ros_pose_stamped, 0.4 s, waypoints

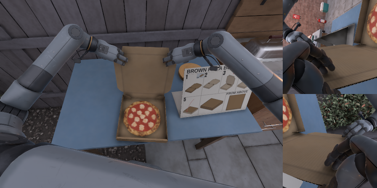R 621 -39 1073, 51 31 -80, -44 90 6, 40, tips 15 14 124, 25 68 125, 6 72 125, -13 40 65. L 584 226 1070, 56 -23 -80, 27 96 -8, 39, tips 15 -17 124, 26 -71 125, 6 -74 124, -13 -40 67. Base. Head 12 56. Camera 120 15 1504, 55 11 -83, 20 -98 0
right_pose: {position: {x: 0.6210, y: -0.0393, z: 1.0729}, orientation: {x: -0.204, y: 0.927, z: 0.100, w: 0.300}}
right_gripper: {position: 0.0398}
right_thumb: {thumb_x: 0.0146, thumb_y: 0.0138, thumb_z: 0.1243}
right_index: {index_x: 0.0254, index_y: 0.0681, index_z: 0.1246}
right_middle: {middle_x: 0.0056, middle_y: 0.0721, middle_z: 0.1247}
right_ring: {ring_x: -0.0131, ring_y: 0.0404, ring_z: 0.0654}
left_pose: {position: {x: 0.5837, y: 0.2258, z: 1.0696}, orientation: {x: 0.118, y: 0.940, z: -0.081, w: 0.310}}
left_gripper: {position: 0.0393}
left_thumb: {thumb_x: 0.0148, thumb_y: -0.0170, thumb_z: 0.1241}
left_index: {index_x: 0.0257, index_y: -0.0712, index_z: 0.1245}
left_middle: {middle_x: 0.0056, middle_y: -0.0743, middle_z: 0.1244}
left_ring: {ring_x: -0.0131, ring_y: -0.0402, ring_z: 0.0666}
base: {forward: 0.0000, left: 0.0000, turn_left: 0.000}
head: {pan: 0.202, tilt: 0.980}

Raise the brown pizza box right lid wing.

right_pose: {position: {x: 0.6162, y: -0.0344, z: 1.0733}, orientation: {x: -0.135, y: 0.940, z: 0.061, w: 0.306}}
right_gripper: {position: 0.0203}
right_thumb: {thumb_x: 0.0172, thumb_y: 0.0292, thumb_z: 0.1217}
right_index: {index_x: 0.0252, index_y: 0.0666, index_z: 0.1239}
right_middle: {middle_x: 0.0056, middle_y: 0.0660, middle_z: 0.1229}
right_ring: {ring_x: -0.0132, ring_y: 0.0404, ring_z: 0.0610}
left_pose: {position: {x: 0.5796, y: 0.2198, z: 1.0709}, orientation: {x: 0.029, y: 0.949, z: -0.031, w: 0.313}}
left_gripper: {position: 0.0122}
left_thumb: {thumb_x: 0.0179, thumb_y: -0.0365, thumb_z: 0.1208}
left_index: {index_x: 0.0256, index_y: -0.0648, index_z: 0.1234}
left_middle: {middle_x: 0.0056, middle_y: -0.0656, middle_z: 0.1222}
left_ring: {ring_x: -0.0132, ring_y: -0.0403, ring_z: 0.0614}
